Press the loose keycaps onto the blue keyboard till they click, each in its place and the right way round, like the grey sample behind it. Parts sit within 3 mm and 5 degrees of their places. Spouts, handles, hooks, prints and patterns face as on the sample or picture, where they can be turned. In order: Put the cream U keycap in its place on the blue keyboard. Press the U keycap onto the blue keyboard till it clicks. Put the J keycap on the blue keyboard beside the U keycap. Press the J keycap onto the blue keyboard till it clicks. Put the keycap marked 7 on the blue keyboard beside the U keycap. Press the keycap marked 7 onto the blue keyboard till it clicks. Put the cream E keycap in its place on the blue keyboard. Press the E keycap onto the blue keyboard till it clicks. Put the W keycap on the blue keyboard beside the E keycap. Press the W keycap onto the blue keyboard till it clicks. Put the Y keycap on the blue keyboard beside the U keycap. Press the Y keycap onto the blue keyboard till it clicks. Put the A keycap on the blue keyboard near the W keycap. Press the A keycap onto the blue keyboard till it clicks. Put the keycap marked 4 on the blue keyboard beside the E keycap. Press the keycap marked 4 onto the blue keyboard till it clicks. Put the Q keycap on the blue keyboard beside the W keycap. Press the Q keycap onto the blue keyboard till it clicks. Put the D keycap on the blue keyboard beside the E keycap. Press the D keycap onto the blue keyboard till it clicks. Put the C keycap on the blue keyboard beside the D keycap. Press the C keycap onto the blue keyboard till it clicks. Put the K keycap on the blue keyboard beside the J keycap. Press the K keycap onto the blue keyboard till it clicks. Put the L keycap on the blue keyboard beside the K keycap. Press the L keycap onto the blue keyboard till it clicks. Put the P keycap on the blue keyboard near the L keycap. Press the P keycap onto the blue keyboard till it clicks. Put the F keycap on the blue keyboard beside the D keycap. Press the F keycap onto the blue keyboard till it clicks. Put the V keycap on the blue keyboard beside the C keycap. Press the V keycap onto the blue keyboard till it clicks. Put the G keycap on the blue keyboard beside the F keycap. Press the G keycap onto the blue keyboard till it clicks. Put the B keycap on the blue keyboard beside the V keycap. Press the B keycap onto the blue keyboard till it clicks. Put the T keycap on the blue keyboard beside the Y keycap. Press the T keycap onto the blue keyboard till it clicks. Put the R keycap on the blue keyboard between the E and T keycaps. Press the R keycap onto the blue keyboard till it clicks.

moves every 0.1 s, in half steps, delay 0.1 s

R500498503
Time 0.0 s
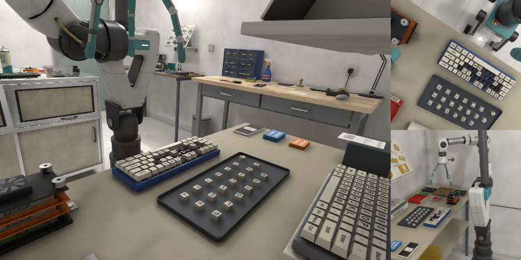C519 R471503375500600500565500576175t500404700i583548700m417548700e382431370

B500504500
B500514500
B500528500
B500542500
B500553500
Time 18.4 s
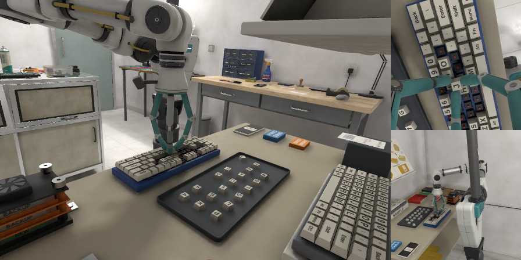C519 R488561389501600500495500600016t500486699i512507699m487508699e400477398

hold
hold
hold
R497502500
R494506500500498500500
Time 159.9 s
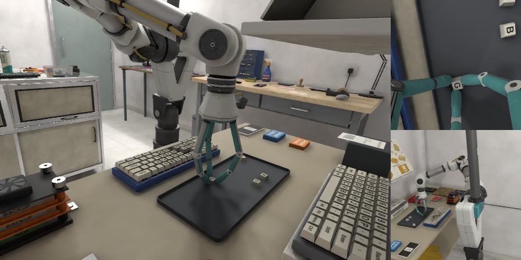C519 R515570370500600501522501402016t500487700i513508700m488508700e433466389

R500490503
R500478503
R498464504e486500502
R491454514
R476448530499504501500
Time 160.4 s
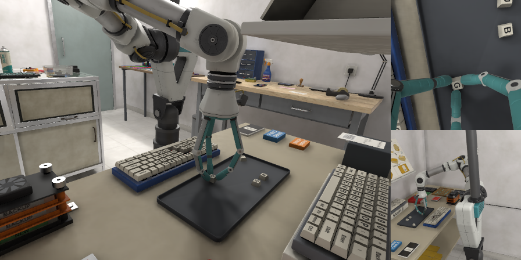C519 R515566370500600501522501402016t500486699i513507699m488508699e431466390

R459454550499508501500
R444466572500512500500
R431482587500516500500
R425496593500516500500e411540515
R428502590501516501500
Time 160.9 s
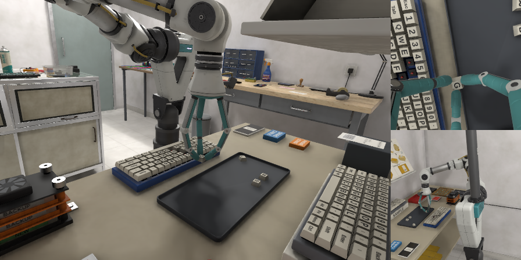C519 R505559383500600500515500401016t500486699i513508699m488508699e417467393

R435506580501516501500
R450506564501512501500
R467504544501510501500
R483502523i499500500
R494498511
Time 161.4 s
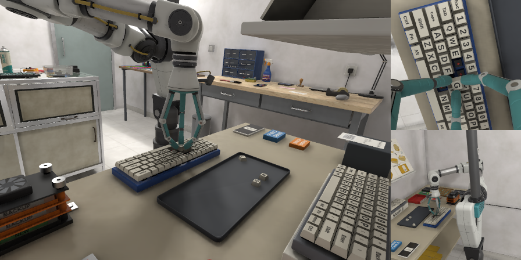C519 R494560396500600500505500400016t500486699i513508699m488508699e406474396

hold
hold
hold
R500504503500498500500i498499500
R500510506500496500500
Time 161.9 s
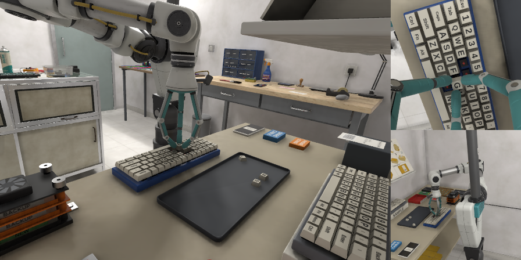C519 R494560397500600500505500400016t500487699i513508699m488508699e406474396

R500510506
R500506506i499499500
R500502503t500501500i500500499m501500500
Rt500499500i501500500m499500500
Ri501501500m499501500
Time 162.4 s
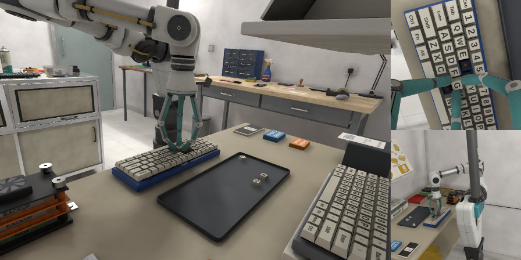C519 R494562398500600501506501400016t500486699i513508699m487508699e406475395

Rt500498500i502501500m498501500
R500496503t500497500i502501500m498501500
Rt500497500i502501500m498501500
hold
Rt500499500i501500500
R500492503
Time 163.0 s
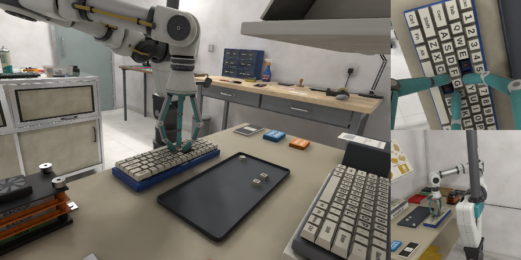C519 R494562398500600501506501400023t500482699i516509700m485509699e406475395

R500488503
hold
hold
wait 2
R503498500t500504500i496497500m504497500
R503498497
